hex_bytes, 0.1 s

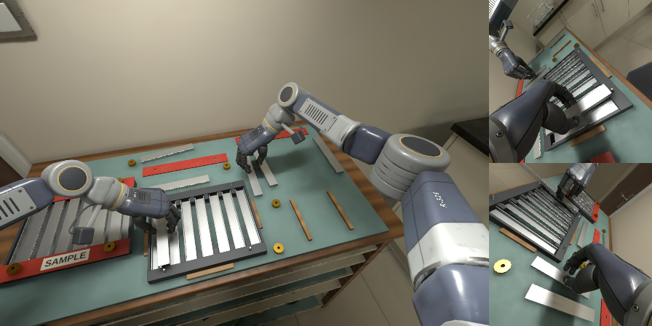R 24 533 491, 1 100 0, -97 1 -25, 6, tips 15 36 124, 24 58 126, 7 57 125, -10 40 66, -21 39 59. L -203 535 288, 0 100 0, -97 0 -25, 22, tips 15 -28 124, 24 -65 125, 7 -64 126, -10 -42 56, -22 -41 51. Base. Camera 1455, 0 72 69, 100 0 0

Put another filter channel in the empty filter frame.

80680B809800800800EED8008008008008008008008008008008008008008008007F380480B800800800EDB800800800800800800800800800800800800800800800800800800
